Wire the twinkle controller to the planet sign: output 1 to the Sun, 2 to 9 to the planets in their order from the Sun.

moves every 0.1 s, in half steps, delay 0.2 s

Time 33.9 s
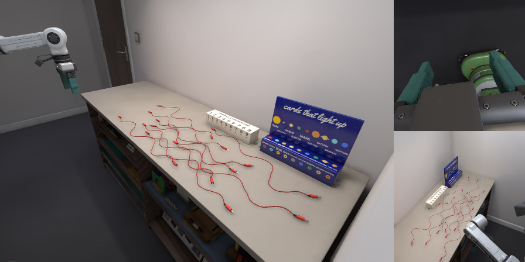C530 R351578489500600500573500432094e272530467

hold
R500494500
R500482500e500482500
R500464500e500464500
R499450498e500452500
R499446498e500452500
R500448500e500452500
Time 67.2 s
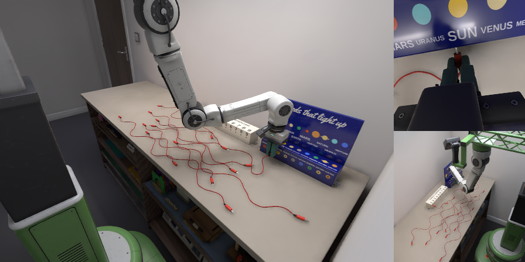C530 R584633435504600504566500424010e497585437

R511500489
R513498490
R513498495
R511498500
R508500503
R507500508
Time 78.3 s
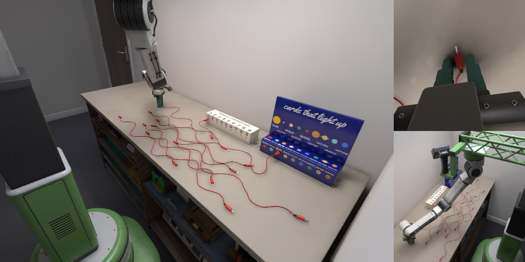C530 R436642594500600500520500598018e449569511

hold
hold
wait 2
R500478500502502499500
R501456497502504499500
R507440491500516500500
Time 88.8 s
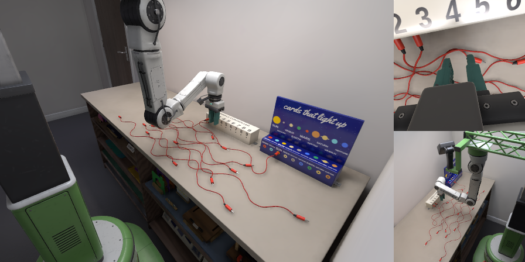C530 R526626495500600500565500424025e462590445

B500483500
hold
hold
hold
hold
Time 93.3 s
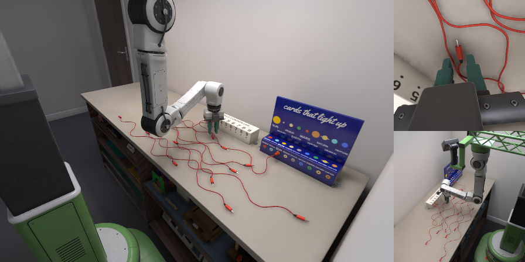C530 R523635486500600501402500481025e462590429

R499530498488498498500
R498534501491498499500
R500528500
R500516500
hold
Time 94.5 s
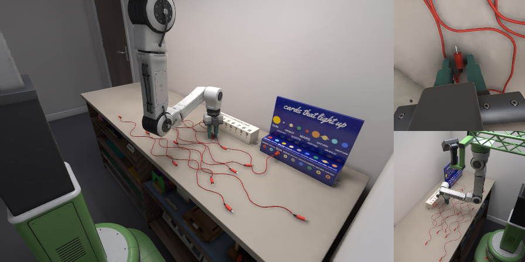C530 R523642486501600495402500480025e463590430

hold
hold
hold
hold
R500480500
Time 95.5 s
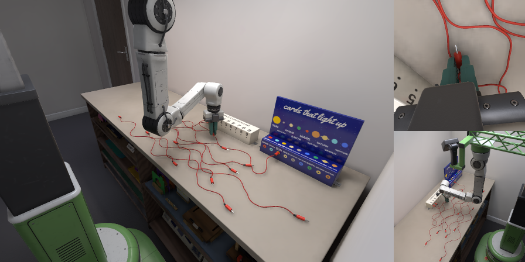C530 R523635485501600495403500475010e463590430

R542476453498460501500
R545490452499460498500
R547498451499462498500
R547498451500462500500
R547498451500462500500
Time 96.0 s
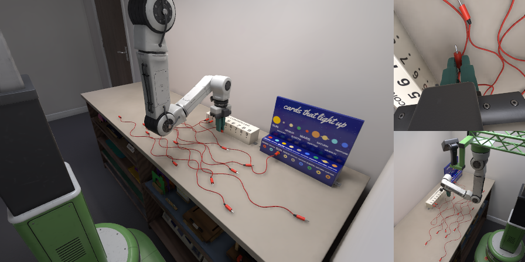C530 R532626476503600496418500443010e465590430

R546500449500460500500
R546500449499460498500
R545498452499462498500
R545498452500462500500
R547500451500460500500
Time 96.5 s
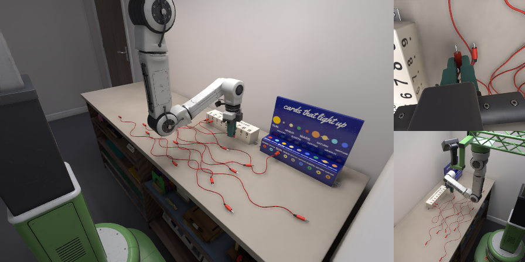C530 R544626463505600497442500418010e468590431

R546500449500460500500
R546498449499462498500
R547498451499462498500
R545498452498460501500
R545498452498460501500
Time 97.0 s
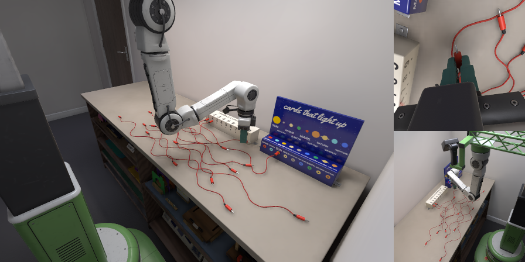C530 R558626448506600499477501403010e475589434

R547498451500462500500
R547500451499462498500
R547500451499460498500
R544498450499460498500
R544498450500462500500
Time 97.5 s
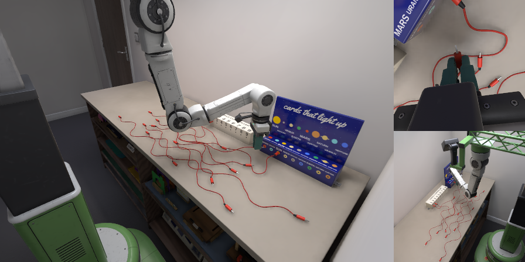C530 R570626435506600501513500401010e486587437

R547500451500462500500
R548500453500462500500
R550506458499460498500
R553512466499462498500
R556524479499466498500
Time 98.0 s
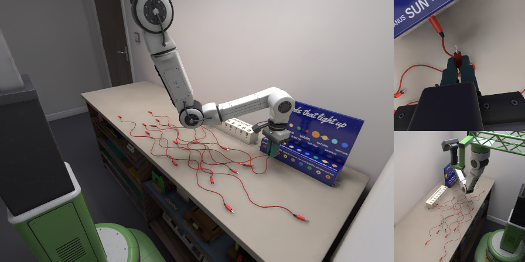C530 R582626422505600503546501411010e500583438

R555530491499474498500
R542530503500484500500
R527522508
R514512507
hold
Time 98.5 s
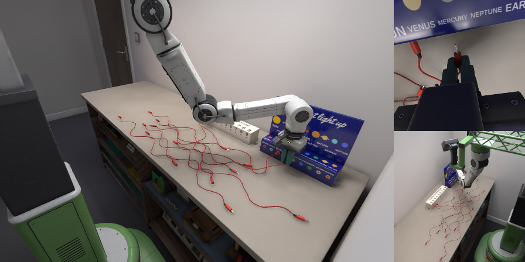C530 R594632418504600504565501424010e510579437

hold
hold
hold
R505500502
R510500504
R513498506
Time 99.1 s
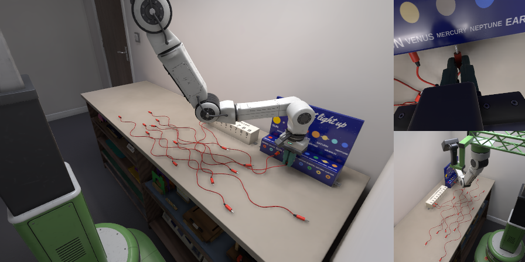C530 R596634419504600504566501425010e512578437

R509498507
R510500509499500498500
R514500514501500497500
R521496520503500497500
R526496522504500494500
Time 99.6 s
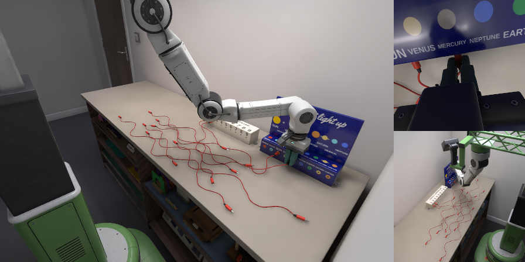C530 R599634421505600504566500424010e514577438

R529494523506500493500
R527494524505500491500
R529494523
R529494523
hold
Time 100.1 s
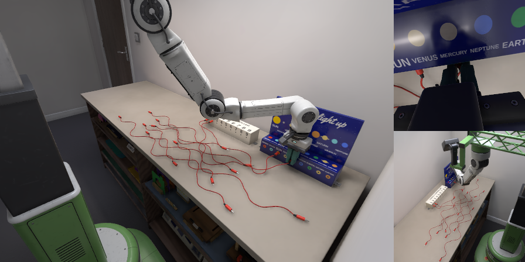C530 R601634423504600504565501424010e517575438

hold
R513498510504498494500
R500500500499498498500
R497500497
hold
R498500501500500500500
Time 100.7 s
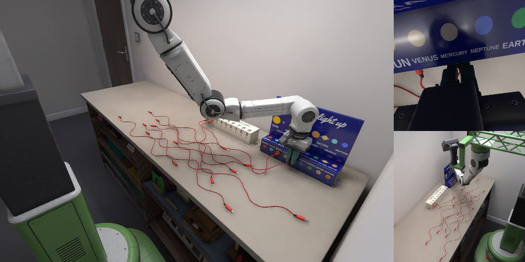C530 R601634423504600503565500424010e516575439

hold
hold
R497500499501500502515
hold
hold
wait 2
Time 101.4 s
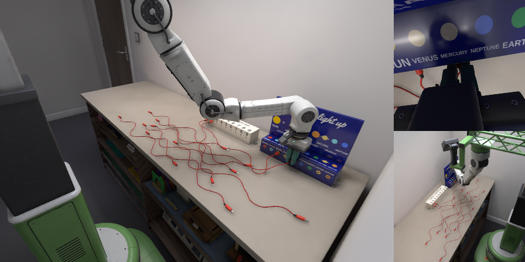C530 R601634423504600504565500424010e516575439

hold
R500500500
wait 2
R488486492
R472472485500498500500
R448462495499494498500
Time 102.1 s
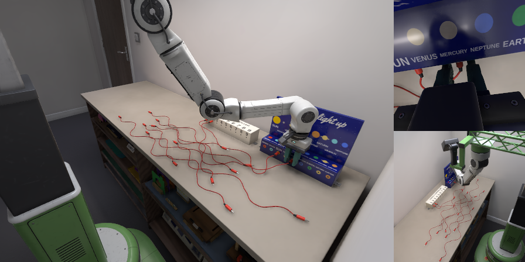C530 R600634422504600504565500424025e516575438

R428464514500490500500
R416476538500484500500
R414490558501480502500
R412498570499478503500
R413500574499478503500
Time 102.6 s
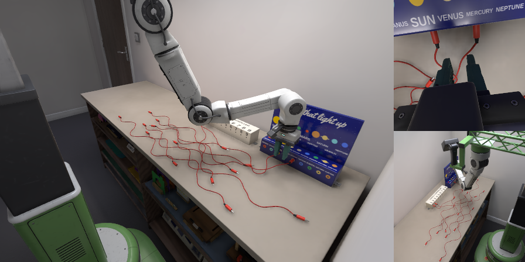C530 R584626426504600504572499430025e498584438

R413502574501478502500
R415502573500478500500
R415500573500478500500
R415500573501478502500
R415500573501478502500
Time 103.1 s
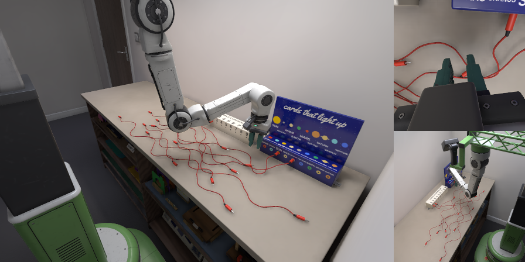C530 R562626445503600503584499446025e477589435

R415500573499478503500
R415500573498478501500
R416500570500478500500
R416500570501478502500
R417500572501478502500
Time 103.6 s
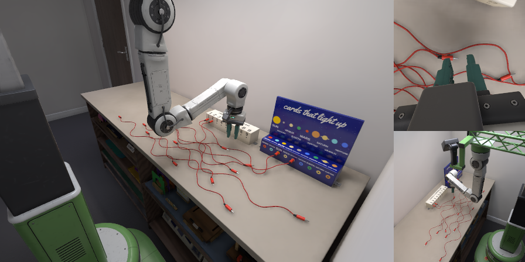C530 R542626463502600503592499462025e466590430

R415500573501478502500
R414500571500478500500
R414500571500478500500
R417500572500478500500
R417500572498478501500
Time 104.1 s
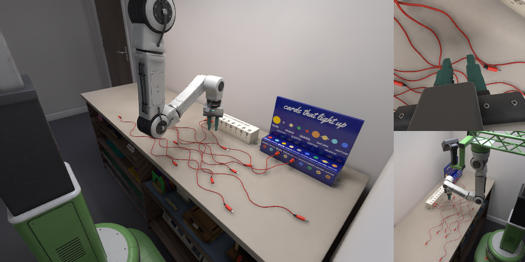C530 R517626483501600503599499483025e458589425

R417500572498478501500
R416498570501478502500
R416500570501478502500
R415500573500478500500
R415500573500478500500
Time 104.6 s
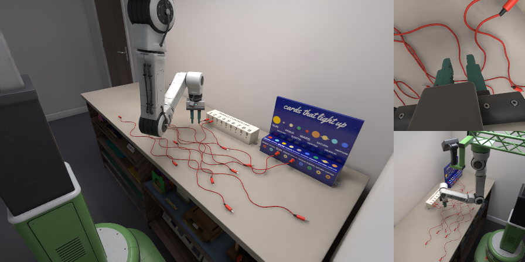C530 R498626501500600502600500501025e460589428

R416498570501478502500
R416498570501478502500
R415498573500476500500
R415500573500476500500
R416500570501478502500
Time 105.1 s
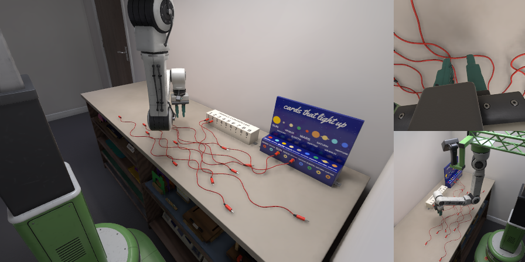C530 R476626520500600502598500521025e465589438

R416498570501478502500
R415498573500478500500
R415498573500478500500
R416500570501478502500
R417498572501478502500
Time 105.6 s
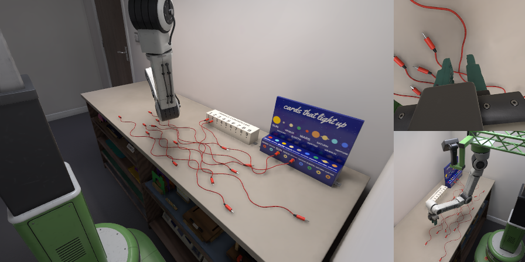C530 R454626539500600501591499541025e470586458

R415500573500478500500
R417502572500478500500
R426518562501480502500
R440532550501482502500
R464540529501486502500
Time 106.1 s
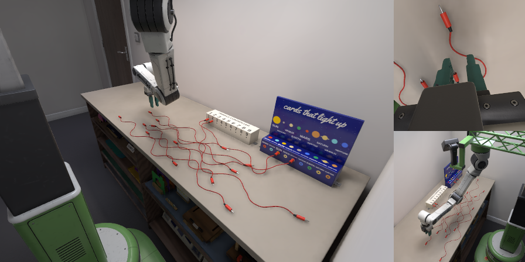C530 R432626558501600500581499558025e466575481

R486536512501490502500
R498524501
hold
hold
R500500500
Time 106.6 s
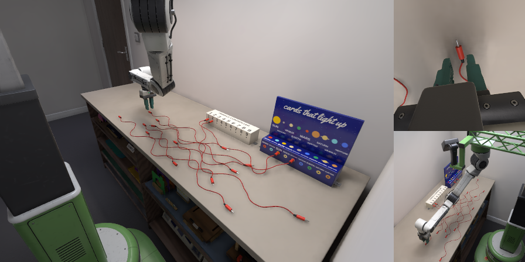C530 R423635565500600500574500567025e461569489

hold
R502510499500494500500
R504524500500486500500
R504534500500486500500
R503534501500492500500
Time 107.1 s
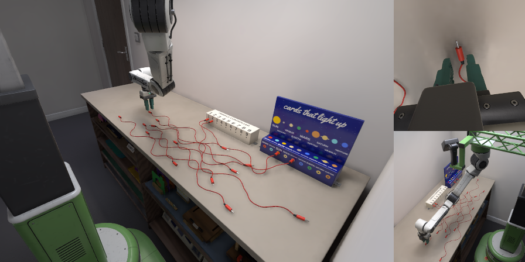C530 R423636565500600500572500569025e461569489

R501524502
hold
hold
hold
R499500498500500500475
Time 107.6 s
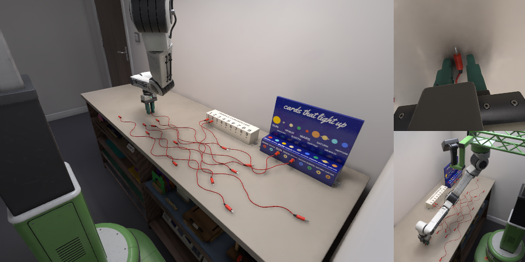C530 R424642565500600500569500573025e460569490

hold
R500500500
hold
hold
hold
hold
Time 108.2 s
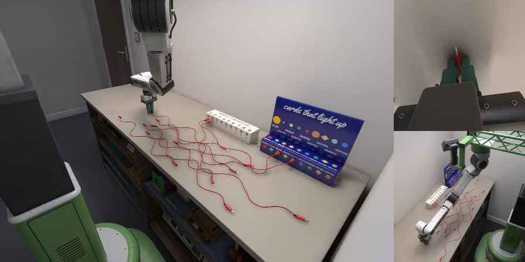C530 R424643565500600500568500573010e460569490

hold
R500480500
R503458497502504499500
R512436493500514500500
R524428484500526500500
R544440469500534500500
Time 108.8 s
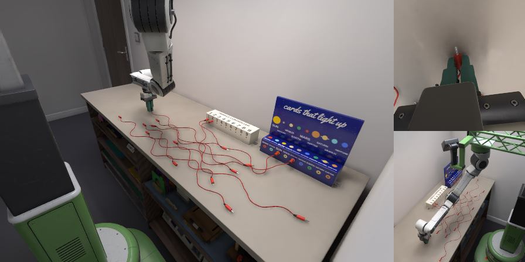C530 R425635564500600500572500570010e462570488

R562462456500536500500
R575484450497538499500
R578496447497538499500
R578500447499538498500
R577502445500538500500
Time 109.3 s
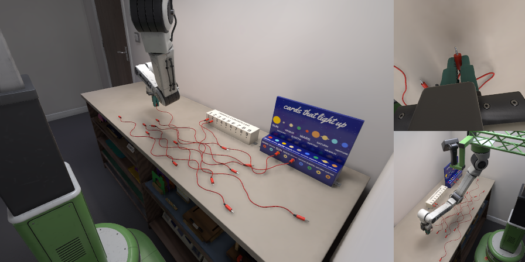C530 R440626554500600500590500544010e469579474

R575502446500536500500
R576500448499536498500
R576500448499538498500
R578500447500538500500
R577500445498536501500
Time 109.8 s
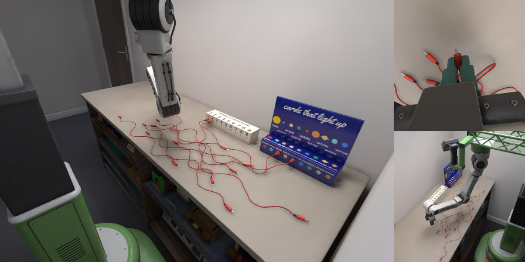C530 R458626541500600501599500515010e470585460

R576500448497536499500
R576500448499536498500
R576500448500536500500
R576500448500538500500
R576500448499538498500
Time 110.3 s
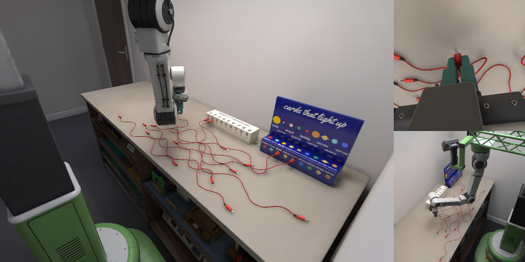C530 R478626527500600501598500481010e469588447

R576500448499536498500
R576500448500536500500
R576500448500536500500
R577500450499538498500
R579508455499538498500
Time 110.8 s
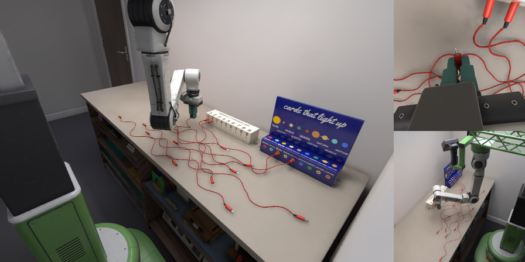C530 R500626512500600501584500446010e467590437

R580516463500534500500
R572526480500528500500
R561532497500520500500
R543530506
R526522507
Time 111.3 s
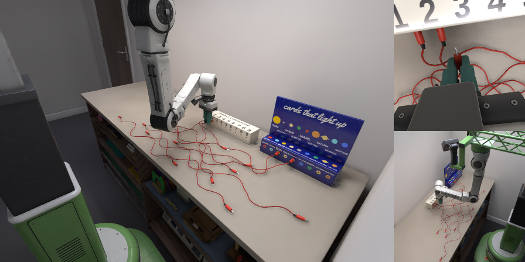C530 R518630504500600500567500426010e469590437

R510510504
R503504503
hold
hold
hold
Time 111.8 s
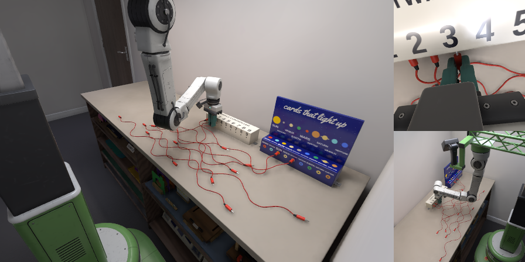C530 R523634505500600501566500425010e471589440

hold
R503498503
R509498507
R513498512499500498500
R516498513501500497500
R520498518505500496500
R523496521506502493500
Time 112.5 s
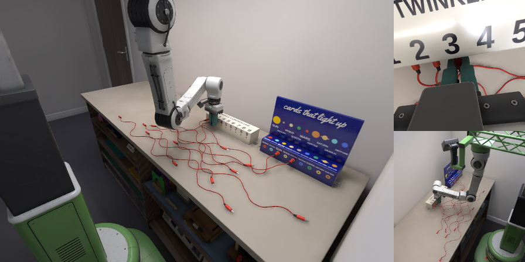C530 R525634507501600500566499425010e473589441

R523494521506502493500
R523492521506500493500
hold
R523492521
hold
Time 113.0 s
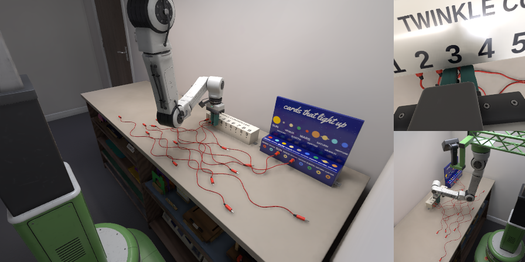C530 R527634509501600500566499425010e475589443

hold
R510496509505500496500
R500500500502500499500
R497500497500500500500
hold
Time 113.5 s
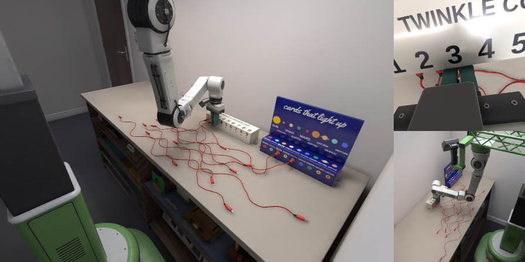C530 R527634509500600500566500425010e475589444

hold
R499500498500500500515
hold
hold
hold
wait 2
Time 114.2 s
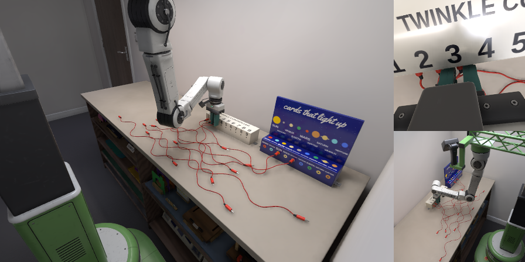C530 R527634508500600500566500425020e475589443

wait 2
R489486489
R478472479501504502500
R478468468501516502500
R484472461500530500500
R493476455500538500500
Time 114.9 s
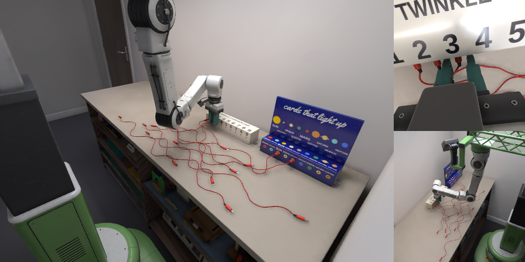C530 R524631505500600500564500423025e472589440

R498482451500538500500
R506490450500538500500
R512494450498540501500
R517496450498540501500
R517498450500540500500
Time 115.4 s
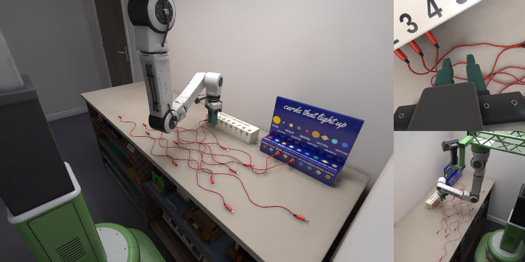C530 R523626493500600501535500406025e467590433

R515500451500538500500
R517500450500538500500
R517500452500540500500
R517500450500540500500
R517500452500538500500
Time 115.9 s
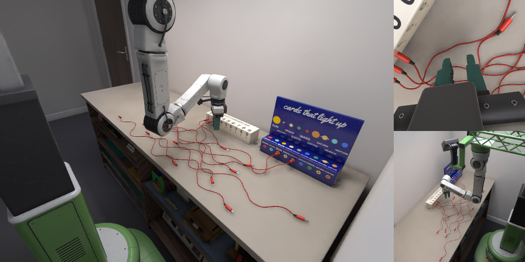C530 R527626482500600500503500400025e464590430

R517500452500538500500
R517506452498540501500
R516510453498540501500
R515520457500538500500
R514530464500538500500
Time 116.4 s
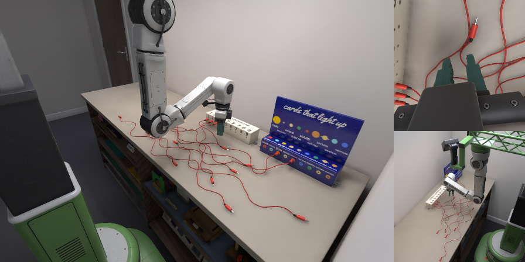C530 R531626469500600500468500405025e461589428

R509536479500534500500
R505534491499530498500
R501522497499518498500
hold
hold
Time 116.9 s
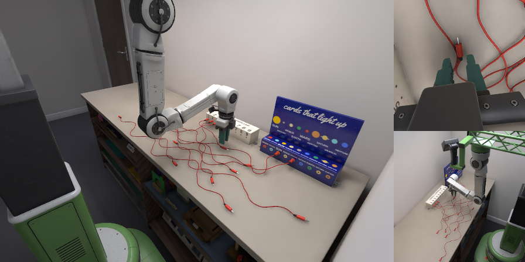C530 R534635461500600500437500422025e458589426

hold
hold
R500506500499498498490
R500512500497498497500
R499516498496498495500
R499516498496498495500
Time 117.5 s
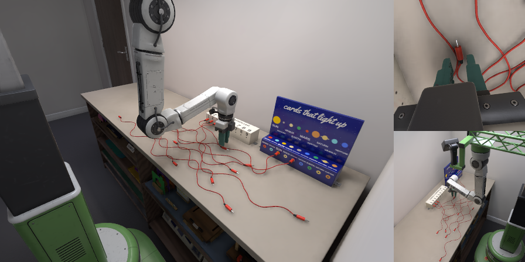C530 R534636461501600499437500422025e458589426

R499518498497498497500
R500518500499498498500
R500516500
R500514500
R500510500
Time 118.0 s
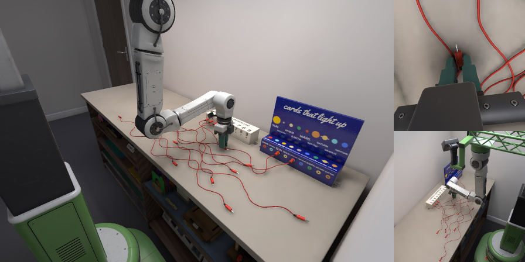C530 R534640461504600497439500421015e457589425

hold
hold
R500500500500500500485
hold
hold
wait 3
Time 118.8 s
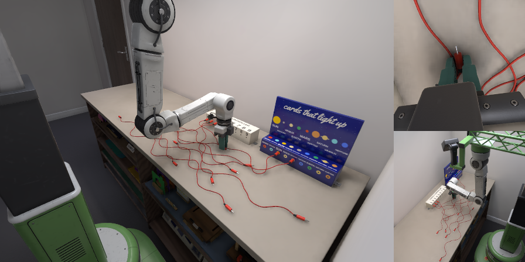C530 R534642461504600497439500421015e457589425

hold
hold
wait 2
R499480498500498500500
R501460497500494500500
R507442495499482498500
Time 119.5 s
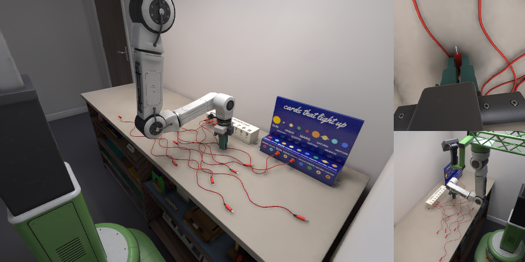C530 R534642461504600497439500421010e457589425

R517438489498470501500
R530446477498464501500
R543460468500462500500
R551476460500462500500
R556488456500462500500
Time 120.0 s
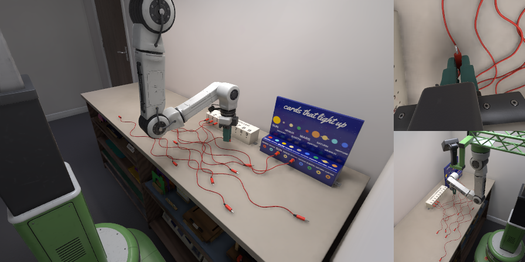C530 R539628457505600498458500409010e460589426

R556496456500462500500
R556498456499460498500
R557500455499462498500
R557500455499462498500
R556498456500462500500
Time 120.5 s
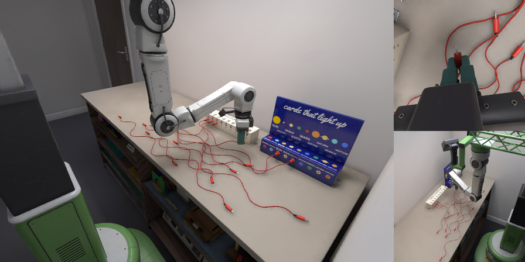C530 R554626445505600500495500400010e471590432

R556498456500460500500
R556498458499460498500
R556498458499462498500
R556498456497462499500
R558500457500462500500
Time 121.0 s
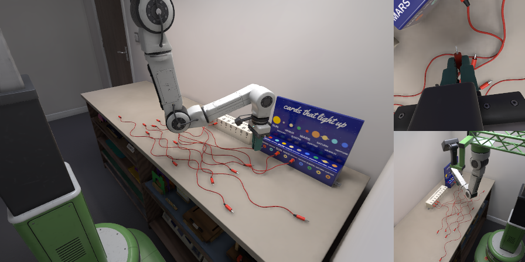C530 R569625433505600502530500405010e485588436

R559506465500462500500
R560514472499462498500
R559524485499466498500
R555530497499472498500
R543528506499484498500
